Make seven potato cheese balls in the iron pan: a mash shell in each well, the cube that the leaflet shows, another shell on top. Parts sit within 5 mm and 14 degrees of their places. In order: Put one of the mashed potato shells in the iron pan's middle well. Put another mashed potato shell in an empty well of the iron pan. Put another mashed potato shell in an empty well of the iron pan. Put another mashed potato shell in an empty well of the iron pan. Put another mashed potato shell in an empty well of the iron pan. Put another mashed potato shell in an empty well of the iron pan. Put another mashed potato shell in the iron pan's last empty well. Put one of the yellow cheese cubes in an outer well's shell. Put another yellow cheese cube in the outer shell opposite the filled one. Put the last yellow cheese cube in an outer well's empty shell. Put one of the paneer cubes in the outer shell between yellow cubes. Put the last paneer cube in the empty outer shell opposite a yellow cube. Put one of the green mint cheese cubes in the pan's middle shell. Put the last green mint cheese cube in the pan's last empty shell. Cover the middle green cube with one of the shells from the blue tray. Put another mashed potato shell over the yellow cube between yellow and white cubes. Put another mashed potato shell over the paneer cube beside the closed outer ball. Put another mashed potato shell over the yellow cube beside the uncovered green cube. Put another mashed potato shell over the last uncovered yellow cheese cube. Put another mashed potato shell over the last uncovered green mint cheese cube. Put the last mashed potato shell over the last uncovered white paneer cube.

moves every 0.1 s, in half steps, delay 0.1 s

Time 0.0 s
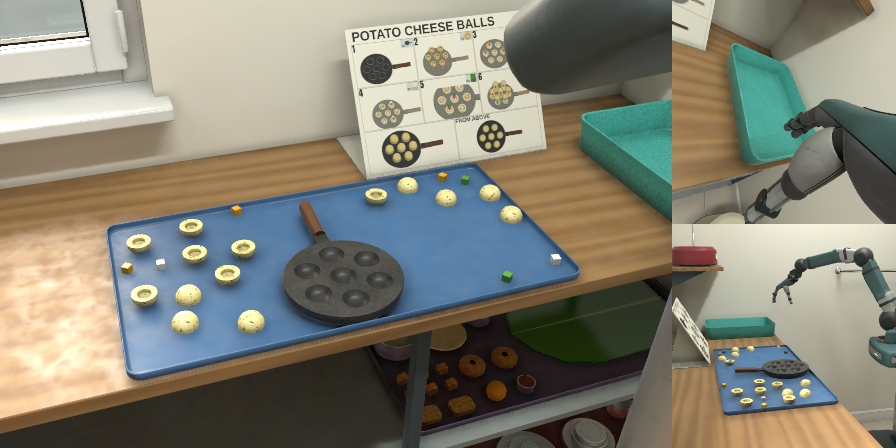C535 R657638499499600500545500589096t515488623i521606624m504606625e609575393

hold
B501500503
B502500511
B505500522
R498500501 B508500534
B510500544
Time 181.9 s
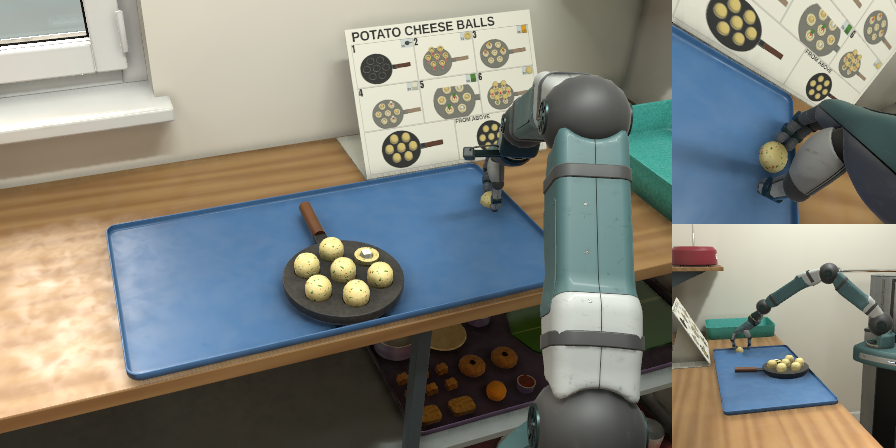C535 R579686544500600500509500600050t515514625i524579625m506579625e573593436

R500498513
R502502509
R501510504
R501514502
R500516500
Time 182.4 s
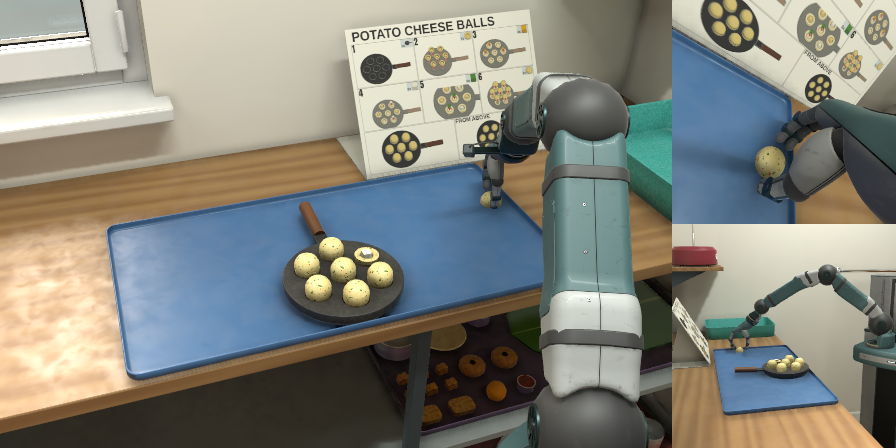C535 R579687546500600500509500600050t515514625i524579625m506579625e573595438

R500516500
hold
hold
Rt500507500i500494500m500494500
Rt500513500i500488500m500488500
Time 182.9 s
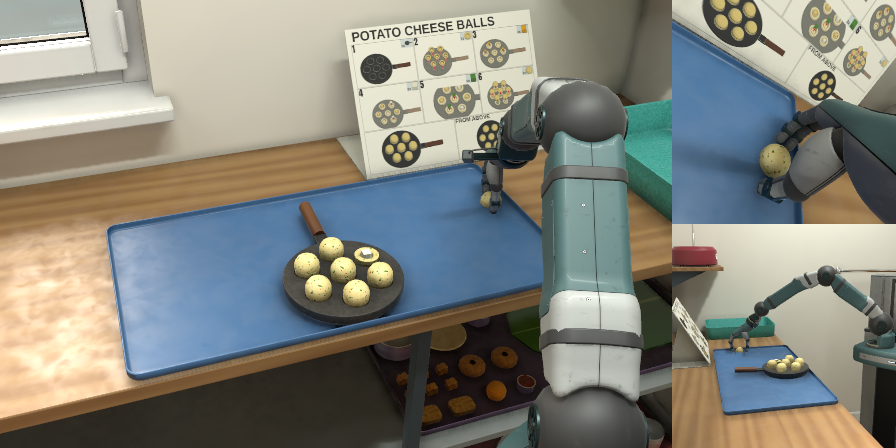C535 R579689546500600500509500600050t515514625i524579625m506579625e573596439

Rt500503499i500498500m500497500
R500506500t500508499i499499500m500499500
Rt501510498i499499499m500499499
Ri500497500
Ri500497500
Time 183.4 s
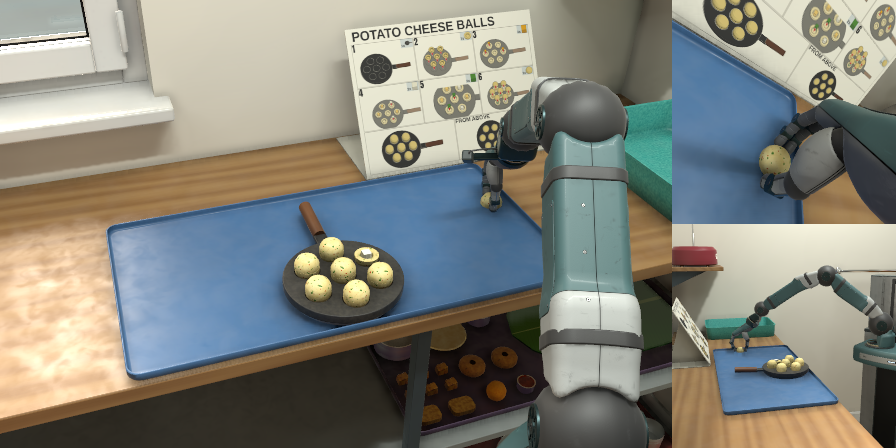C535 R579689546500600500508500600037t515520624i523572625m506572625e573596439

hold
hold
R500498500
R501490502
R501478502t500505500
R500470500t500504500
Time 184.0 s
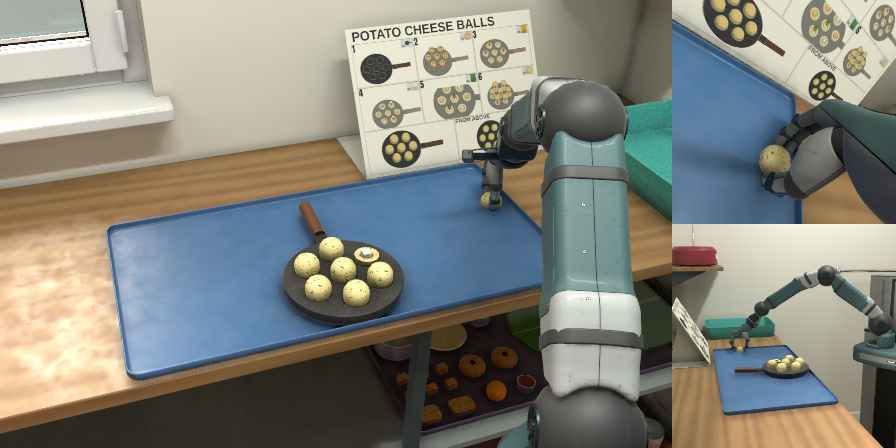C535 R579689546500600500509500600035t515522624i524572625m506572625e573596439

R500466500
R500468500
R500480500
R500492500
hold
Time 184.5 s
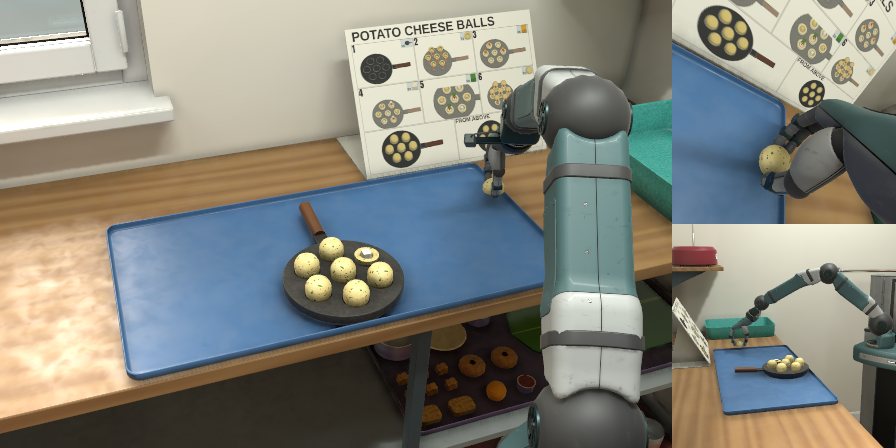C535 R579681546500600500509500600035t515522624i524571625m506572625e573593436

hold
R499476498
R493456495
R472450476500496500500
R447458455500492500500
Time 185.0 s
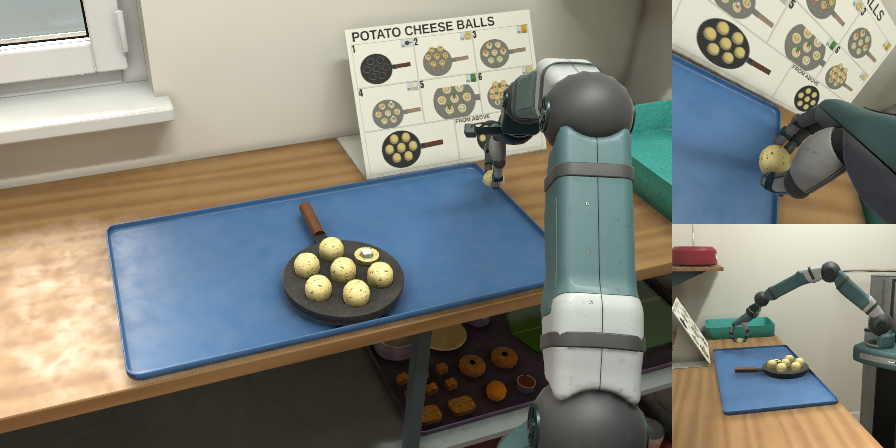C535 R578675545500600500508500600035t515522624i524571625m506572625e573591435

R429472439500488500500
R420482431500486500500
R415488428498486501500t500506499i500497499m500498500
R413488429498484501500m500497500
R412492428498482501500t500507499
